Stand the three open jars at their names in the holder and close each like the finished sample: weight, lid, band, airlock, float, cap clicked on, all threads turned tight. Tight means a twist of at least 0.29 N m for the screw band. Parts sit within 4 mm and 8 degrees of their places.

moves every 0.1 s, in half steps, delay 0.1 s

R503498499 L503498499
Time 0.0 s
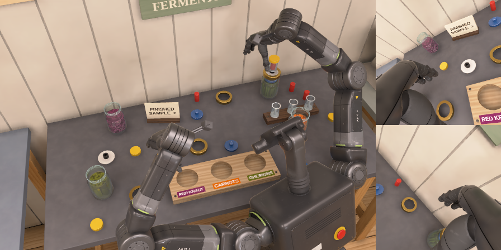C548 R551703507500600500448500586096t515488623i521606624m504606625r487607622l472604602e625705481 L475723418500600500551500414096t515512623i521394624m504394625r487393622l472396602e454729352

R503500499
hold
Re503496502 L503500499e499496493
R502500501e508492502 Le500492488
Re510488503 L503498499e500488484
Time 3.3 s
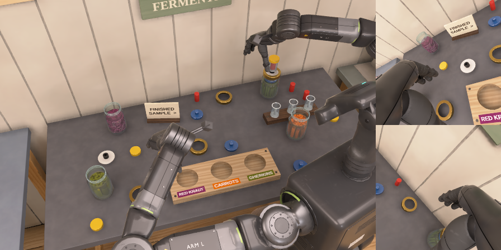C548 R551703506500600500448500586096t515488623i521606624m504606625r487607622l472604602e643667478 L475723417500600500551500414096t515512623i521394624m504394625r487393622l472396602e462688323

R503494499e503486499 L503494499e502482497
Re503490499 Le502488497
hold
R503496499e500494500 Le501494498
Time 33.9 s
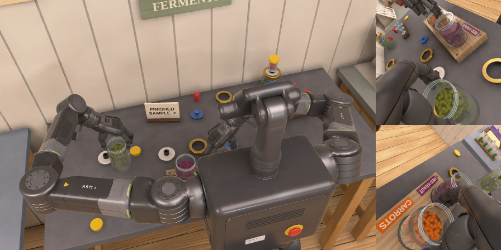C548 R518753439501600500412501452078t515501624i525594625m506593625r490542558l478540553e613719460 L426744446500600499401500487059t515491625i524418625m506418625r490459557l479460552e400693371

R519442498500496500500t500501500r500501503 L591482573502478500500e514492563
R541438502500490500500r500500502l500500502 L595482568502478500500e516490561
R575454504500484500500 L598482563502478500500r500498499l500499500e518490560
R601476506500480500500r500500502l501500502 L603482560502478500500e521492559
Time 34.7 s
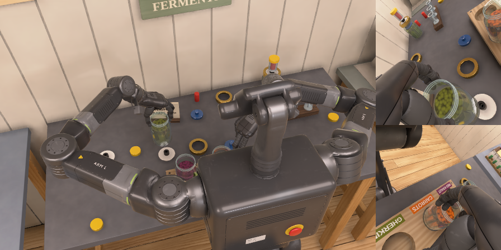C548 R544742441500600500423500436077t515501624i524593625m506593625r490541566l479539559e632713453 L465740472500600500410500457059t515491625i524417625m506418625r490457556l478458551e406690395

R617524508500470500500 L617488512502476500500e532474553
R616530507498470500500 L616488505502476500500e536472554
R614536507500472498500 L615492493500476498500e539474553
R612540506500472498500 L615490484500476498500e543466552
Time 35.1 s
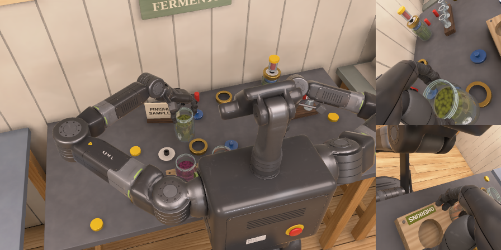C548 R566748443500600500437500422077t515501624i524593625m506593625r490540566l479539559e648710440 L488739475499600500418499443059t515491625i524418625m506418625r490457556l478458551e413686405

R606550505500472500500 L613490474500478498500
R598562505498474500500 L611492465500478500500
R577568504500478498500 L609494458500478500500
R553568502500482498500 L606496453500478500500
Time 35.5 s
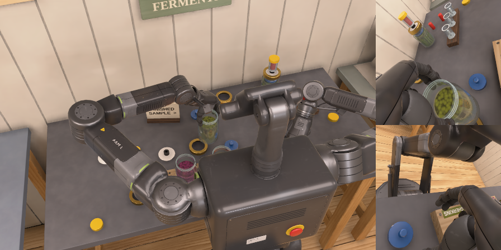C548 R586758445499600500451499413077t515501624i524593625m506593625r490540566l479539559e658707428 L510739470500600500427500432059t515491625i524418625m506418625r490457556l478458551e422680416

R531558499500486498500 L603498449500478498500
R515544499500492500500 L600498444500478498500
R503526497502496500500 L599502438500480498500
R499512498 L596504435500482500500
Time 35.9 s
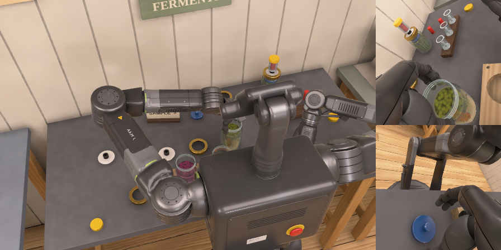C548 R592769445499600499459499409077t515501624i524593625m506593625r490540566l479539559e659708425 L530739460500600500437500422059t515491625i524418625m506418625r490457556l478458551e435677427

L585508438500484500500e597500548
L571510445500486500500e588500536
R499496498 L549514458500490500500e568504525
L532518471500494500500e547510518
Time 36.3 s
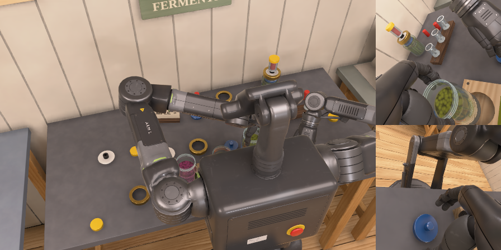C548 R592770445499600500459500409077t515501624i524593625m506593625r490540566l479539559e659709425 L546742450500600500446500416059t515491625i524418625m506418625r490457556l478458551e453677436

L516512485500496498500e529508509
hold
hold
L499494498
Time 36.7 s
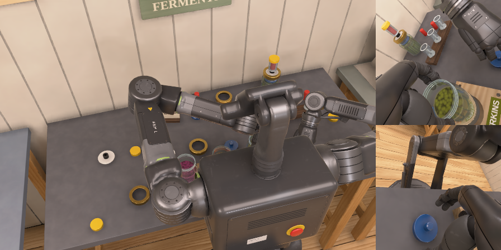C548 R592770445499600500459500409077t515501624i524593625m506593625r490540566l479539559e659709425 L550745447500600500448500415059t515491625i524418625m506418625r490457556l478458551e459679438

hold
hold
hold
R497498497 L495496497
hold
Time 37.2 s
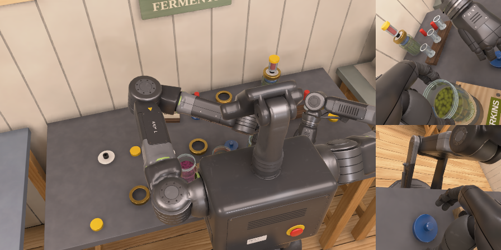C548 R592770445499600500459500409077t515501624i524593625m506593625r490540566l479539559e659709425 L550745447500600500448500415059t515491625i524418625m506418625r490457556l478458551e459679438

R494498499
R496498499
hold
hold
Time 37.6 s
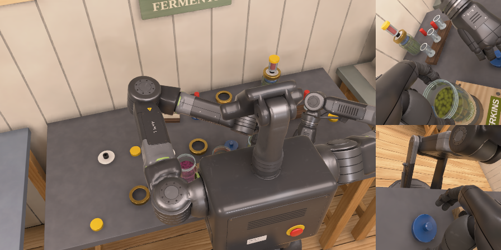C548 R592770445499600500459500409077t515501624i524593625m506593625r490540566l479539559e659709426 L549745447500600500448500415059t515491625i524418625m506418625r490457556l478458551e459679438

hold
Rt500498500i499503500m499493499
Rt500494500i496507500m498476490
Rt500490499i493510499m499457470
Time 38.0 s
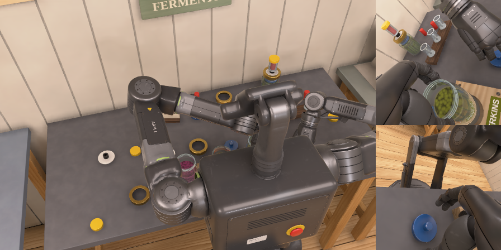C548 R592770445499600500459500409077t515500624i523593625m506591625r490540566l479539559e659709426 L549745447500600500448500415059t515491625i524418625m506418625r490457556l478458551e459679438

Rt500490499i493509498m501461456
Rt500493499m502477465
Ri498503499
Rm500498493
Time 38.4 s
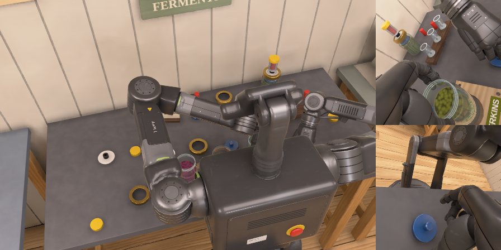C548 R592770445499600500459500409071t515489623i516604624m506545583r490540566l479539559e659709426 L549745447500600500448500415059t515491625i524418625m506418625r490457556l478458551e459679438

Rm500500495
Rm500500496
hold
L497498495
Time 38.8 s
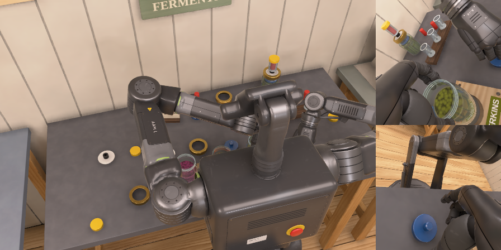C548 R592770445499600500459500409072t515488623i515606624m506544575r490540566l479539559e659709426 L549745447500600500448500415059t515491625i524418625m506418625r490457556l478458551e459679438

L497500495
L497504495498500500500
L499506498
L499508498
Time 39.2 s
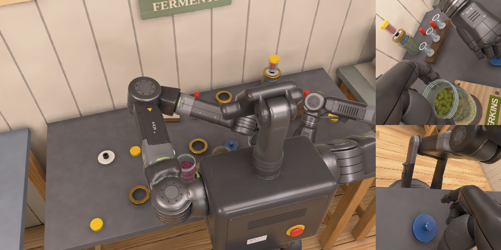C548 R592770445499600500459500409072t515488623i515606624m506543575r490540566l479539559e659709426 L549746446501600499448500415059t515491625i524418625m506418625r490457556l478458551e459680438

L499506498
L499506498
L499506498
L499506498
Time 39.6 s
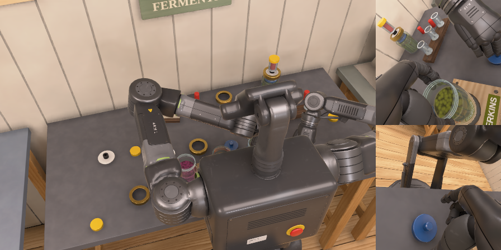C548 R592770445499600500459500409072t515488623i515606624m506543575r490540566l479539559e659709426 L549749446501600499448500415059t515491625i524418625m506418625r490457556l478458551e459682439

L499506498
L499506498
L498508500
L498506500
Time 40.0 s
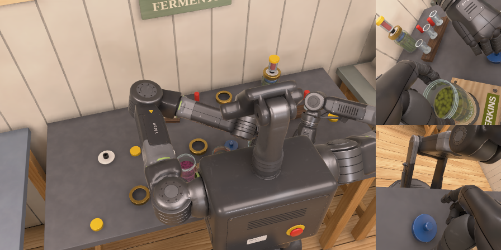C548 R592770445499600500459500409072t515488623i515606624m506543575r490540566l479539559e659709426 L549751446501600499448500415059t515491625i524418625m506418625r490457556l478458551e459684439

L499506498
hold
hold
Lt502469495i498516498m500516497
L499500498t501485499i499508500m500508499
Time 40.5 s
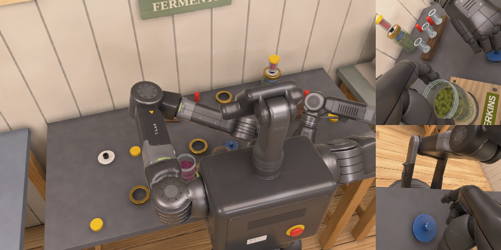C548 R592770445499600500459500409072t515488623i515606624m506543575r490540566l479539559e659709426 L549753446501600499448500415059t515492625i523417626m506418625r490457556l478458551e459685439

Lt500501500i501500500m500500501
Li500499500m500499500
Lt500501500i500498500m500498500
Lt500501500i500498500m500498499
Lt500503500i500497500m500497500
Lt500507500i500492500m500492500r500501502l500500502
L498498500t500505500r500502506l501502505
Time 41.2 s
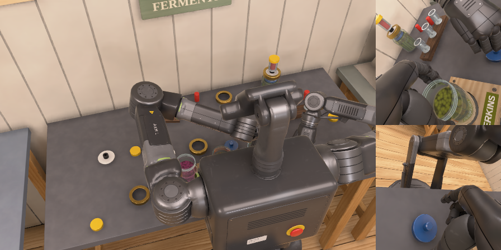C548 R592770445499600500459500409072t515488623i515606624m506543575r490540566l479539559e659709426 L549753446501600499448500415067t515496625i524413626m506414625r490457556l478458551e459685439

Lr500501505l501503505
Lr500501503l501502505
Lr500502503l500500503
Lt500499500r500502503l500500502
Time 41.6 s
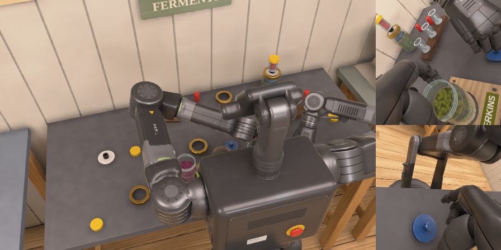C548 R592770445499600500459500409072t515488623i515606624m506543575r490540566l479539559e659709426 L549753446501600499448500415078t515500625i524407626m506407625r490459561l479461557e459685439

Lr500501503l500500502
hold
Lr500500502
Lr500499501
L499484498r500499501
L499464498
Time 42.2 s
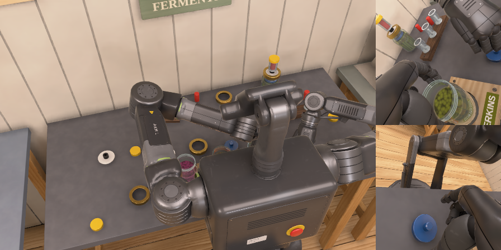C548 R592770445499600500459500409072t515488623i515606624m506543575r490540566l479539559e659709426 L549753446501600499448500415077t515499625i524407626m506407625r490460565l479460559e459685439

L492444508e490456491
L480436522
L465454543
L448494564500500500500
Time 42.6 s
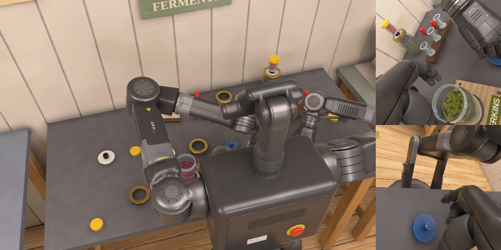C548 R592770445499600500459500409072t515488623i515606624m506543575r490540566l479539559e659709426 L548744448501600499448500415077t515499625i524407626m506407625r490460566l479460559e457678437

L437528575
L436550577
L442568568502500500500e462542489
Re500498502 L453580557e479546495
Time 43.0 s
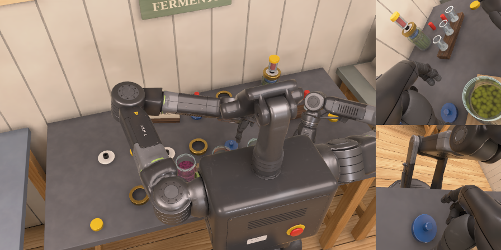C548 R592770445499600500459500409072t515488623i515606624m506543575r490540566l479539559e659709426 L537747461500600499448499415077t515499625i524407626m506407625r490460566l479460559e446682434

L466582539
L477576525
L487566511
L495550505
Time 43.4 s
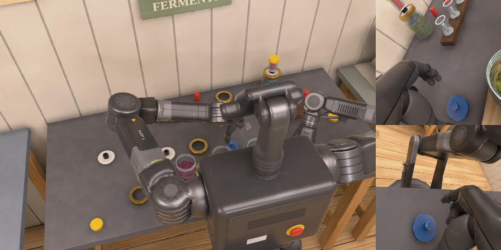C548 R592770445499600500459500409072t515488623i515606624m506543575r490540566l479539559e659708426 L530763470500600500447500415077t515499625i524407626m506407625r490460566l479460559e443691433

L498528500
hold
L499500498
hold
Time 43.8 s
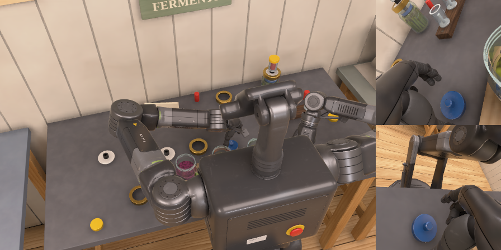C548 R592770445499600500459500409072t515488623i515606624m506543575r490540566l479539559e659708426 L530770471500600500447500415077t515499625i524407626m506407625r490460566l479460559e443696433

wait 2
Lt500502500i499498500m500507499
Lt500506500i496493500m499527490
Lt500510499i493489499m499541471
Lt500511498i493490498m500539459
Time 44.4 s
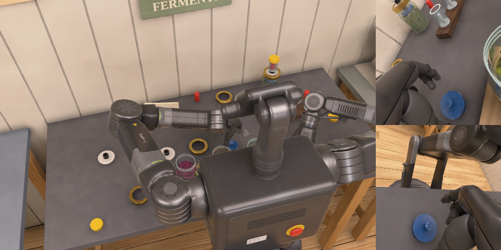C548 R592770445499600500459500409072t515488623i515606624m506543575r490540566l479539559e659708426 L529770471500600500448500415074t515503625i521402626m505426620r490460566l479460559e443696433

Lm501522461
hold
Lm500501491
Lm500500497
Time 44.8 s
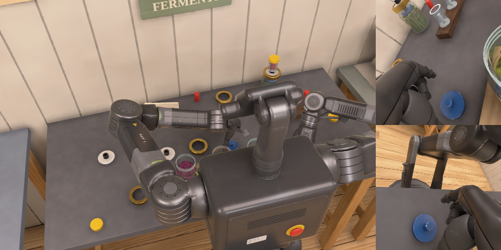C548 R592770445499600500459500409072t515488623i515606624m506543575r490540566l479539559e659708426 L530770471500600500448500415072t515512623i516394624m506457576r490460566l479460559e443696433

L499502498500500502500t500491502i499503501
L499512498t500485502i499509502
L499522498t500491501i500504501
L499528498t500495500i500505501e506516501
L499526498t500497500i500505500e506514501
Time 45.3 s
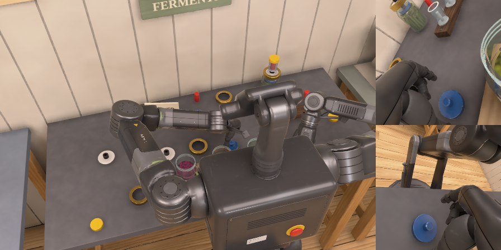C548 R592770445499600500459500409072t515488623i515606624m506543575r490540566l479539559e659708426 L529772471499600500448499415057t515500625i515401625m506456574r490460566l479460559e443698433

L498516500t500495500
R499498498 Lt500495500i500504500
Lt500496500i500504500
L499498498t500496500i500504500
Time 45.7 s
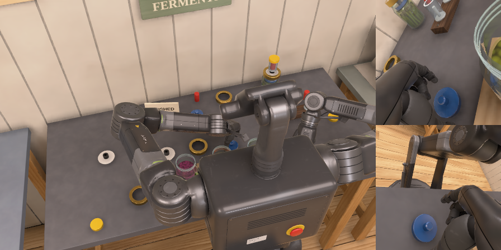C548 R592770445499600500459500409072t515488623i515606624m506543575r490540566l479539559e659708426 L529776471499600500448499415050t515496624i515406626m506456574r490460566l479460559e444700433

Lt500496500i500504500
Lt500496500i500504500
Lt500496500i500504500
Lt500496500i500504500
Li500504500
Lt500497500i500504500
Lt500497500i500504500
Lt500497500i500505500
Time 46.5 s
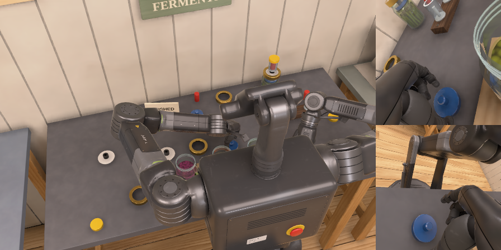C548 R592770445499600500459500409072t515488623i515606624m506543575r490540566l479539559e659708426 L529776471499600500448499415036t515487624i515417626m506456574r490460566l479460559e444700433

Lt500497500i500505500
Lt500497500i500505500
Lt500497500i500505500
Lt500496500i500506500
Lt500496500i500506500
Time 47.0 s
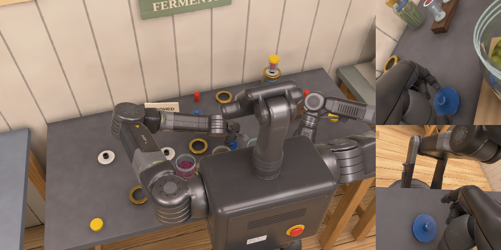C548 R592770445499600500459500409072t515488623i515606624m506543575r490540566l479539559e659708426 L529776471499600500448499415029t515483624i515423626m506456574r490460566l479460559e444700433

Lt500496500i500506500
Lt500496500i500506500
Lt500496500i500506500
Lt500496500i500506500
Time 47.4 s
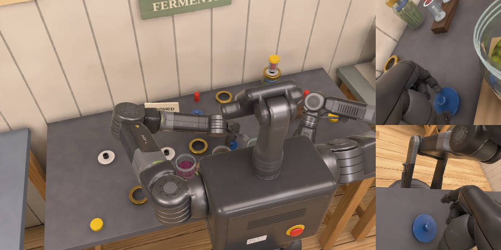C548 R592770445499600500459500409072t515488623i515606624m506543575r490540566l479539559e659708426 L529776471499600500448499415021t515479625i515430626m506457574r490460566l479460559e444700433

Lt500495500i500506500
Lt500495500i500506500
Lt500495500i500507500
Lt500495500i501507500
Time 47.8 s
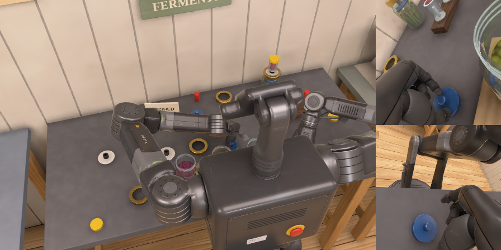C548 R592770445499600500459500409072t515488623i515606624m506543575r490540566l479539559e659708426 L529776471499600500448499415012t515474625i516437626m506457574r490460566l479460559e444700433

Lt500495500i500503500
Lt500495500i500500499
Lt500496499i501506498
Lt501492497i502512496m500500498r500500498l500500498
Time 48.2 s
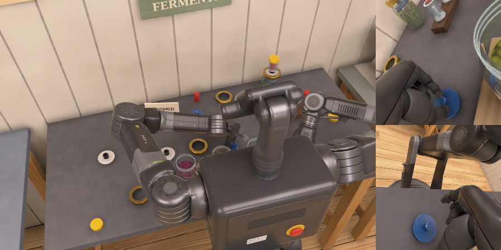C548 R592770445499600500459500409072t515488623i515606624m506543575r490540566l479539559e659708426 L529776471499600500448499415005t515469625i516441626m506456574r490460566l479460559e444700433

Lt501487495i503518494m501500497r500500497
Lt501486495m501500497l501500497
Lt501485496i502514495m500500497r500500497
Lm500500497r500500497l501499498
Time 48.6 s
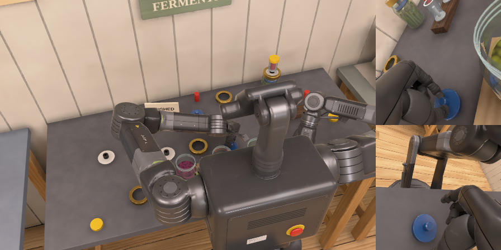C548 R592770445499600500459500409072t515488623i515606624m506543575r490540566l479539559e659708426 L529776471499600500448499415004t515469624i516444625m507456571r490460563l479460557e444700433

L499486498500502500500m500500497l500500498
L499466498500506500500m500500497r500500497l500500498
L499440498502514500500
L497420495500524500500m500500497r500499497l500499498e487428495
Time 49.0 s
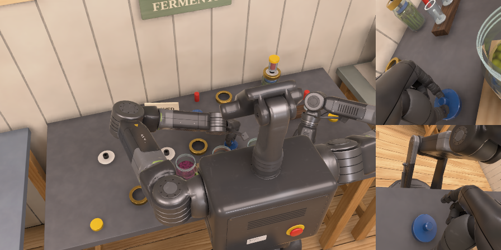C548 R592770445499600500459500409072t515488623i515606624m506543575r490540566l479539559e659708426 L529772471499600500445499416004t515469624i516444626m506456568r491460560l479460554e443698433

L496400491500538498500e482410488
Re500498500 L493386486500548500500e478396478
L492380475500556500500t502485496m500500497r499499498l500499498
L489376462500560500500
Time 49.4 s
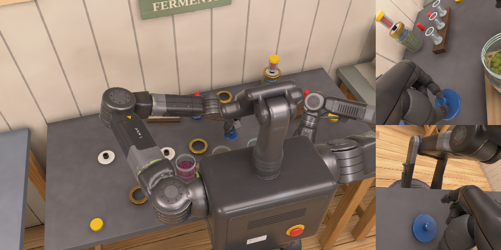C548 R592770445499600500459500409072t515488623i515606624m506543575r490540566l479539559e659708426 L529753469499600501426500433004t515469624i516444626m507456565r491459557l479459553e440682431

L481394442499562498500
L472416419499562498500m500499499r500498499
L464450403498560500500
L462478394500556500500
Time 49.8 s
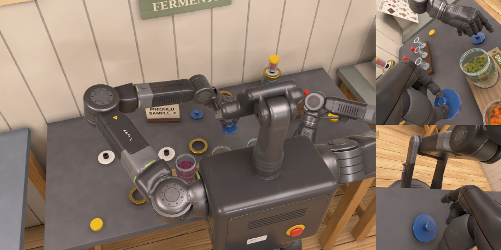C548 R592770445499600500459500409072t515488623i515606624m506543575r490540566l479539559e659708426 L525734457500600501405500468004t515469625i516444626m507455563r490457556l478458551e432672423

L467508406500546500500e460526470
L475526424498536500500e470526478
L483534451498526501500
L489536471498518501500
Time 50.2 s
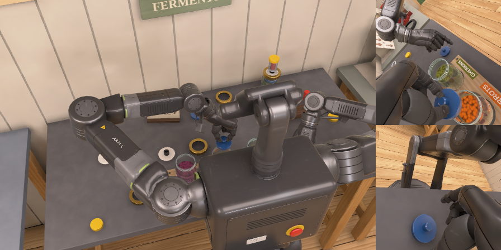C548 R592770445499600500459500409072t515488623i515606624m506543575r490540566l479539559e659708426 L520736441501600502400501496005t515469625i516444626m507455562r490457555l478458551e423676416

L493526488
L497512495498504500500
L499502498
hold
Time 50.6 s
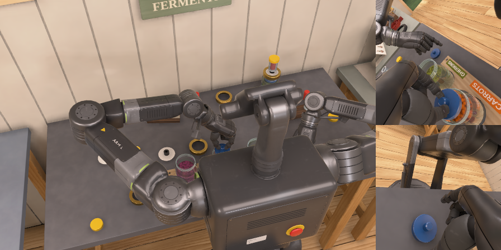C548 R592770445499600500459500409072t515488623i515606624m506543575r490540566l479539559e659708426 L519740439500600501400500503005t515469625i516444626m507455562r490457555l478458551e422681416

hold
Rt501503501i500491502
R499502498499500498500t500508502i500486502
R499504496t500511501i500484501
R499508496t500512500i500488500
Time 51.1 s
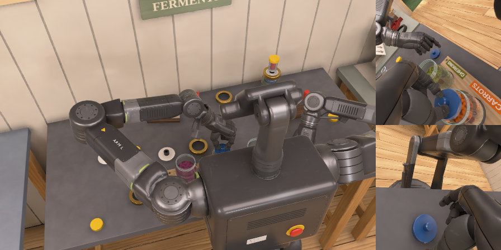C548 R592770445500600500459500409061t515493624i515595626m506543575r490540566l479539559e659708426 L519740439500600501400500503005t515469625i516444626m507455562r490457555l478458551e422681416

R499510498t500510500i500489500
R498510500t500511500i500488500
R498510500t500513500i500488500
R498510500t500511500i500488500
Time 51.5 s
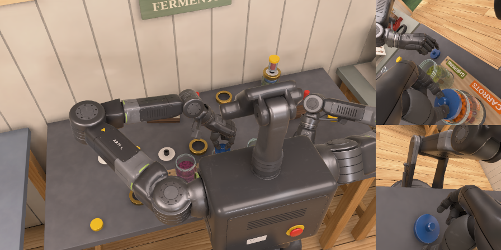C548 R592773445500600499459500409039t515507625i515579625m506543575r490540566l479539559e659709426 L519740439500600501400500503005t515469625i516444626m507455562r490457555l478458551e422681416

R499510498t500503500i500495500
R499510498t500502500i500495500
R499510498t500503500i500495500
Rt500504500 Lt503485495
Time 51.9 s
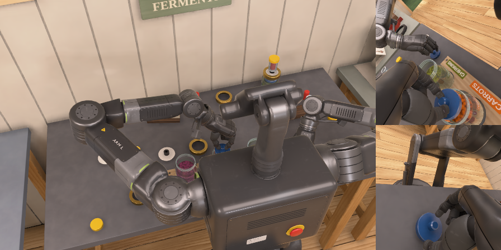C548 R592775445500600500459500409029t515514625i515572626m506543574r490540566l479539559e659710426 L519740439500600501400500503005t515469625i516444626m507455562r490457555l478458551e422681416

Rt500505500i500494500 L498500500
Rt500505500i500494500 L496502501
Rt500506500i500494500 L496504501
Rt500506500i500494500 L496508499
